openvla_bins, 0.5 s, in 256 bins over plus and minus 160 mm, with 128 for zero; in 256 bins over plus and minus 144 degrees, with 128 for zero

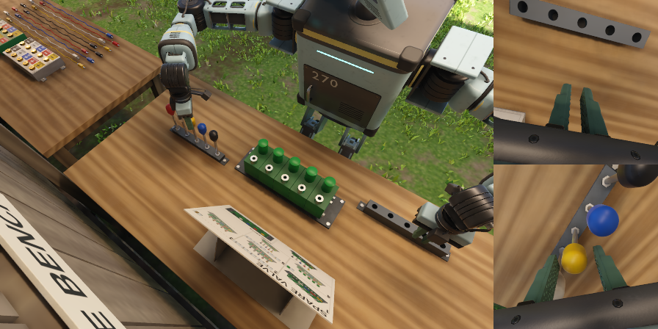R -208 -161 988, 4 52 85, 14 84 -52, 46. L 472 195 724, 2 52 85, 80 50 -33, 14. Base. Camera 904, -3 -52 -85

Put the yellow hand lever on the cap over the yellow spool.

128 131 133 128 128 128 107 128 128 128 128 128 128 33 128 128 128
